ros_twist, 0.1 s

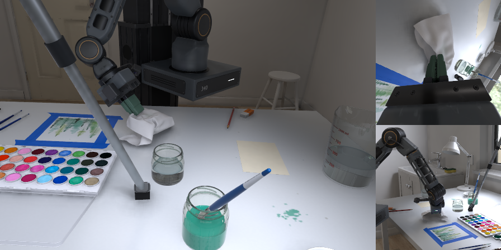R 207 -376 65, 60 28 -75, 69 31 66, 2. Camera 759 -800 358, -59 68 -43, 74 67 5

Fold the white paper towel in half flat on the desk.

twist: {linear: {x: -0.001, y: 0.001, z: 0.000}, angular: {x: -0.17, y: -0.10, z: 0.00}}
gripper: {position: 0.003}
